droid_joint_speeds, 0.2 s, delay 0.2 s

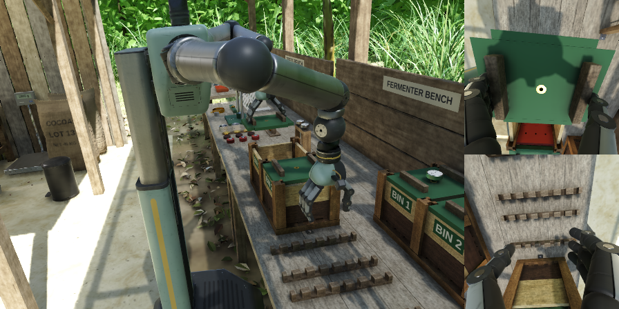R joints 105 72 -126 114 -69 -5 -56, 413 -405 195, 0 -1 -100, -99 -10 0, 90, tips 0 -55 145, 23 53 146, 0 53 147, -23 53 147. L joints 109 64 -118 137 -77 -2 -13, 360 290 266, 0 0 -100, 99 11 0, 126, tips 0 83 140, 23 -83 141, 0 -84 140, -23 -84 140. Torso joints 842. Base. Camera 152 -1165 690, 2 93 -38, 99 -6 -8

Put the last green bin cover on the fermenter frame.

[0.02, 0.02, 0.00, 0.03, -0.02, -0.01, 0.01, 0.28, 0.000, 0.000, 0.000, 0.000, 0.000, 0.000, 0.000, 0.000, 0.000, 0.000, 0.000, 0.000, -0.14, -0.77, 0.20, -0.26, 0.11, 0.11, 0.52, 0.00, 0.000, 0.005, 0.000, 0.000, 0.005, 0.000, 0.000, 0.000, 0.000, 0.000, 0.000, 0.000, -0.004, 0.000, 0.000, 0.00]
